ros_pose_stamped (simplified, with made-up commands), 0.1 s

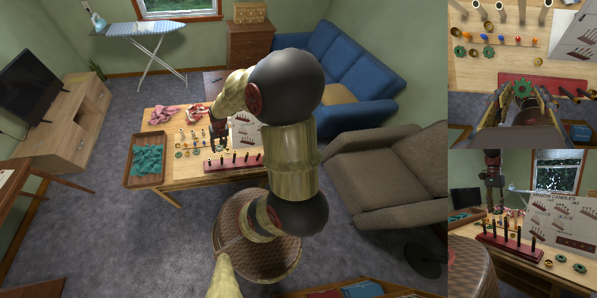R 456 -23 197, 1 1 -100, -21 -98 -1, 51. Camera 36 160 925, 46 -24 -85, -45 -89 0
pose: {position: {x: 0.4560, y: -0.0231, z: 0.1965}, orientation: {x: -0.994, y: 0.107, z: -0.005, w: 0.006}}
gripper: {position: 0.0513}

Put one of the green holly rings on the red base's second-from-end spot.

pose: {position: {x: 0.4453, y: -0.0292, z: 0.2024}, orientation: {x: -0.988, y: 0.155, z: 0.001, w: 0.003}}
gripper: {position: 0.0414}
